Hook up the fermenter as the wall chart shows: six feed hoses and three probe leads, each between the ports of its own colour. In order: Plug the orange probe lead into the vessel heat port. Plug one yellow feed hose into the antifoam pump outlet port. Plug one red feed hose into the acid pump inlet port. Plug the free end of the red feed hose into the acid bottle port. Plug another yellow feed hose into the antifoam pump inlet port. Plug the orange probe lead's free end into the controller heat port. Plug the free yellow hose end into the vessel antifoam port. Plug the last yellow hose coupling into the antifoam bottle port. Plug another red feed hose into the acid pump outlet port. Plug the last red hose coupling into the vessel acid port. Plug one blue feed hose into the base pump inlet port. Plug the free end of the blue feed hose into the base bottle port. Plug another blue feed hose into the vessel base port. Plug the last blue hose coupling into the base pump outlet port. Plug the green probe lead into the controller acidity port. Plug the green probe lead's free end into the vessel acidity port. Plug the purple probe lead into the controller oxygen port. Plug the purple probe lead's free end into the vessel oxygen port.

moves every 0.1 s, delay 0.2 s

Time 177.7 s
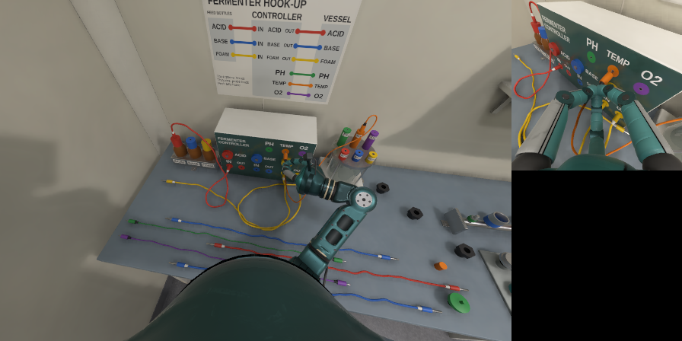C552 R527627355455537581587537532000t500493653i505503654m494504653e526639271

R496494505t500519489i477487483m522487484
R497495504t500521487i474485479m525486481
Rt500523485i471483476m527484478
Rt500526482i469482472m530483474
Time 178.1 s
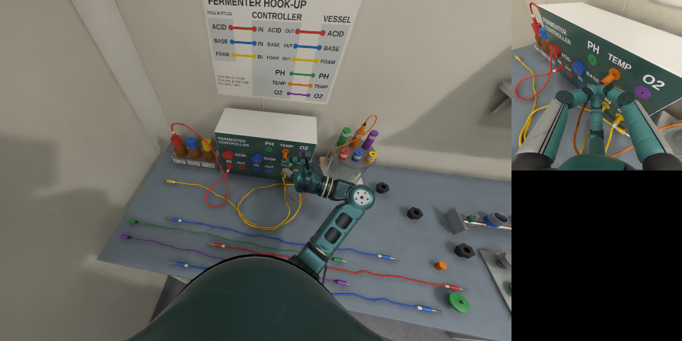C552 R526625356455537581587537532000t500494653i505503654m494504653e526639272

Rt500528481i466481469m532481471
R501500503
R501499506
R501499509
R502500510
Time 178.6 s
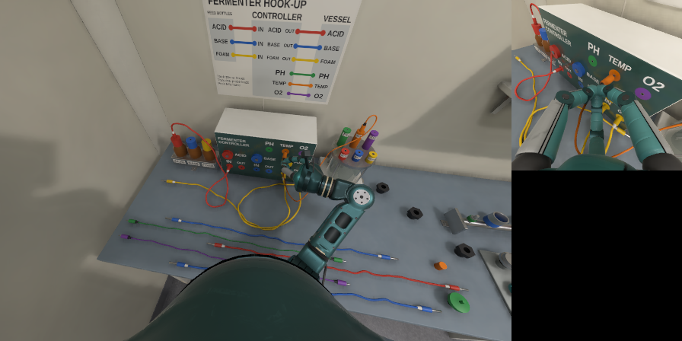C552 R525625356455537581587537532000t500494653i505503653m494503653e526639272

R502500511
R502501514
R503501516
R503501517
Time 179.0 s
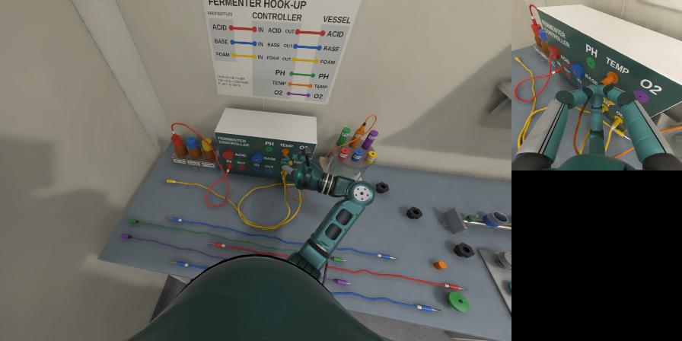C552 R526625358454537581587537533000t500494653i505503653m494503653e527638274

R503500518
R503500520
R503500523
R504500525i468482472
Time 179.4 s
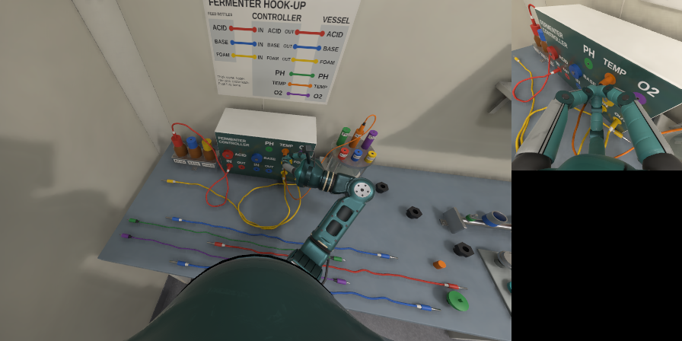C552 R527625361453538580587537533000t500494653i504502652m494504653e528637277

R504500526
R501502518i468481471m534481470
R499502504500500500500t500529480
hold
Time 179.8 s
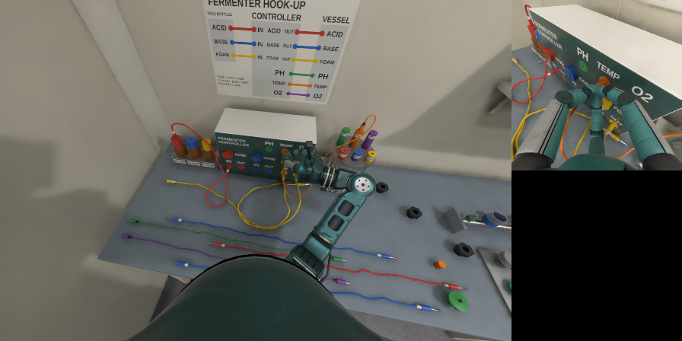C552 R528624363453538580587537533000t500493654i504502652m493504654e529635279

hold
R499502504
hold
hold
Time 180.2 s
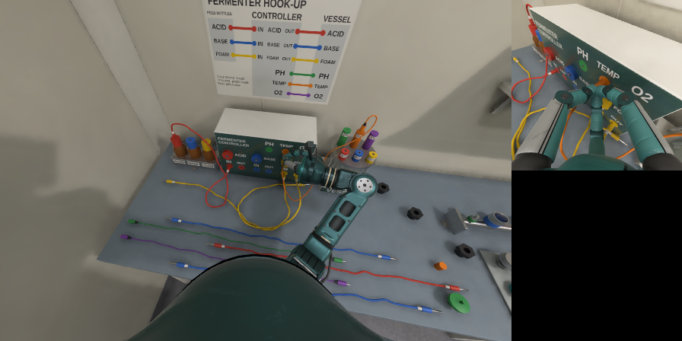C552 R528624361452539579586538534000t500493654i504502652m493504654e529635277

R498502504t500522485i475486478m527484477
R498502502t500505494i493496492m509495491
Rt500490498i510506499m493504498
R498501500t500494500i506504501m497502500
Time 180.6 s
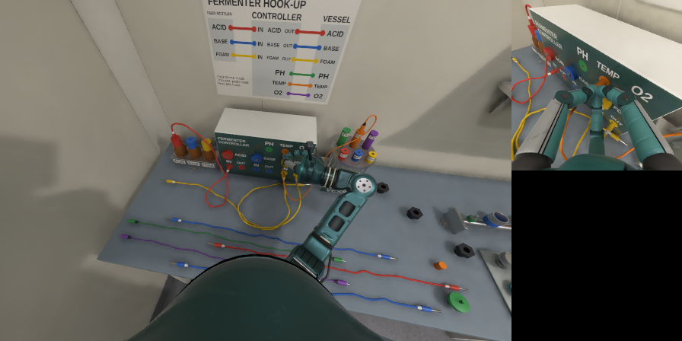C552 R528624362453538579587537533000t500493653i504502653m493504654e529635278

R499500496i506503502m496502501
R502498493t500493501i508504501m493504501
R506494492t500489500i511506500m489506500
R510491492t500489500i511506500m489506500
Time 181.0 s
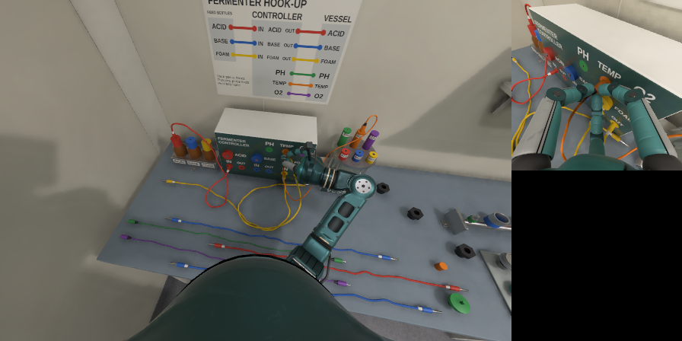C552 R527624361453538580587537533009t500486652i511506652m489506652e529635276

R511490491
R510490489
R506493492
hold
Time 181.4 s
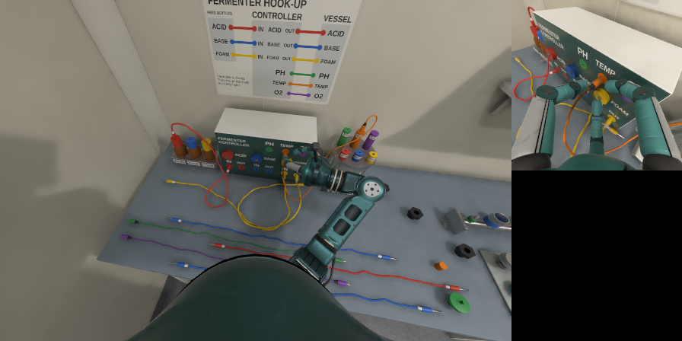C552 R530622358453538580587537533032t500475652i520512652m479512652e531635275

hold
hold
hold
R491507501t500502500i499499500m501499500
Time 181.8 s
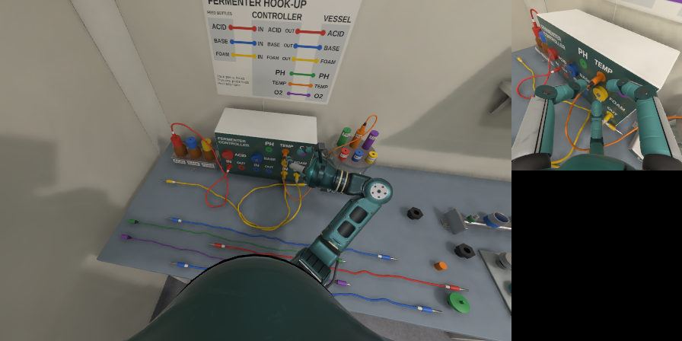C552 R533619355453538580587537533036t500474653i523513652m477513652e532635275

R483513502t500505500i496498500m504498500
R482513505t500505500
R486510507t500504500i496498500m504498500
R493506505t500502499i497498499m503498499
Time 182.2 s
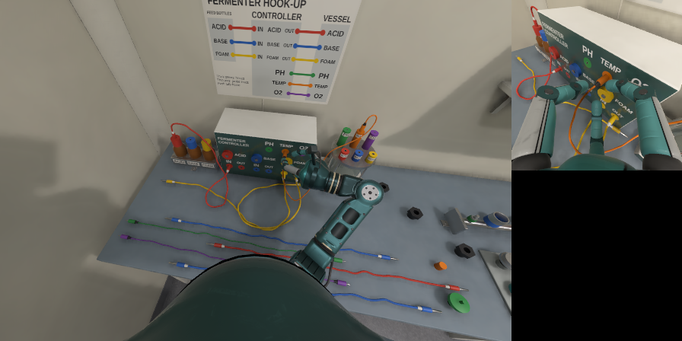C552 R529622356453538580587537533033t500476653i522512652m478513652e529636274

Rt500509496i489494495m511494495
R500500500t500502499i497499499m502499499
R500500500t500508497i490494495m509495495
Rt500498503i503502503m497502503
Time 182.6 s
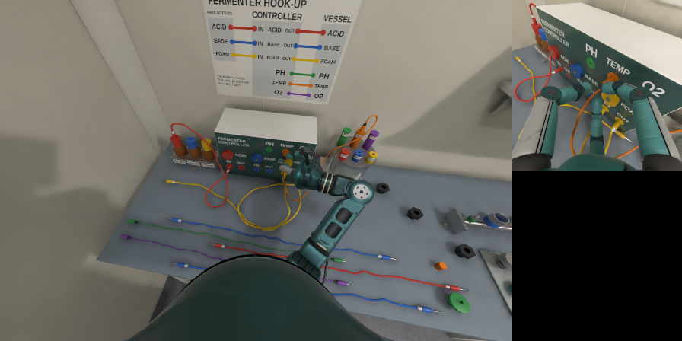C552 R525625358453538580587537533015t500484650i513508650m486508650e527637274

Rt500500502i501501503m499501503
Rt500500502i502501503m498501503
Rt500504500i498499501m502499501
R500499500t500504500i496498500m504498500
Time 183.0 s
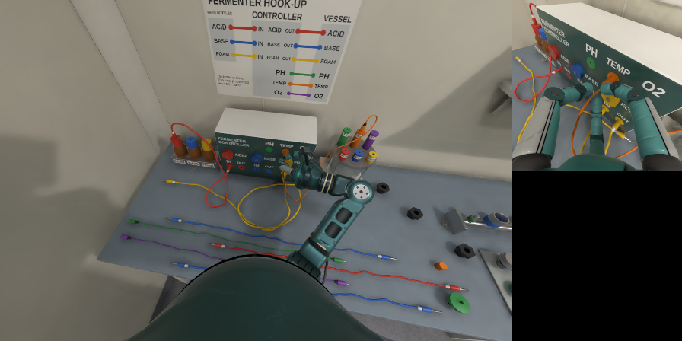C552 R525625358453538580587537533015t500484652i514508652m486508652e527637274

R500499500t500504500i496498500m504498500
R501498500t500504500i496498500m504498500
R502498503t500504500i499500500m504498500
R502499506t500504500m504497500
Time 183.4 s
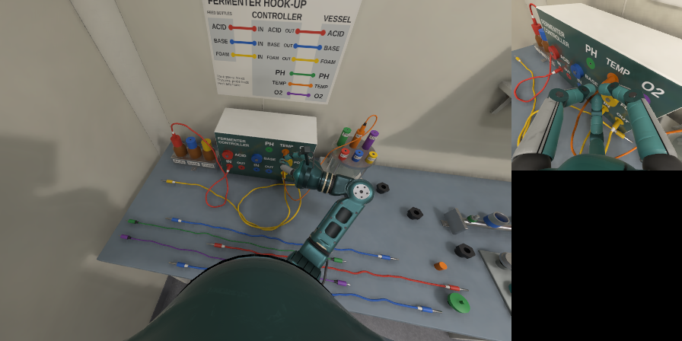C552 R525625358453538580587537533008t500489652i511506652m489507652e527637274

R502500508t500505500i501501500m505497500
R502500509t500506500m506497499
R502500509t500503499i498499499m504498498
R503500511t500508496i492496497m511494494
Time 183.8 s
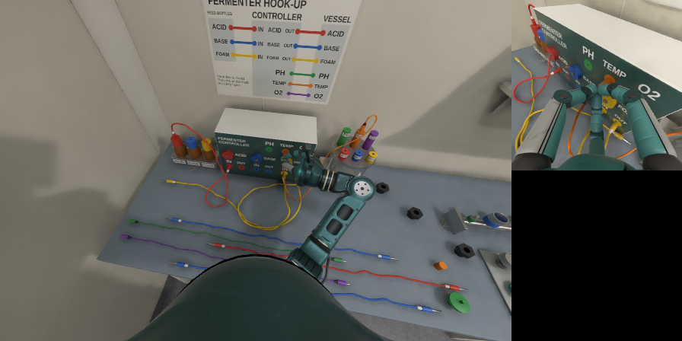C552 R526624360453538579586538533003t500492654i509505652m491505654e528636276

R503500514
R503500515
R501500515
R500500514
